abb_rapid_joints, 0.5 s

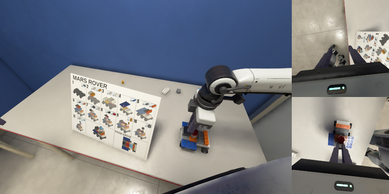R joints 93 70 -103 133 -96 82 3, 324 -267 119, 0 0 -100, -87 49 0, 13. L joints 114 71 -89 117 -72 108 -72, 360 330 308, 0 0 -100, 87 -50 0, 70. Torso joints 396. Base. Head -15 47. Camera 147 -20 564, 66 -18 -73, -26 -97 0
T_ROB_R: MoveAbsJ [93.3,69.7,-103.4,133.4,-96.3,81.6,3.3], vmax, fine, tool0;
T_ROB_R: g_MoveTo 12.8;
T_ROB_L: MoveAbsJ [114.2,71.4,-88.7,116.6,-71.5,107.8,-71.7], vmax, fine, tool0;
T_ROB_L: g_MoveTo 69.8;
Set_torso [395.5];
Set_base [0.0,0.0,0.0];
Set_head [-15.0,47.0];

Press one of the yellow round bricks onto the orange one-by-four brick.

T_ROB_R: MoveAbsJ [98.3,65.1,-97.5,126.9,-87.1,87.9,0.9], vmax, fine, tool0;
T_ROB_R: g_MoveTo 37.8;
T_ROB_L: MoveAbsJ [114.1,71.4,-88.7,116.6,-71.6,107.8,-71.7], vmax, fine, tool0;
Set_head [-14.9,47.0];
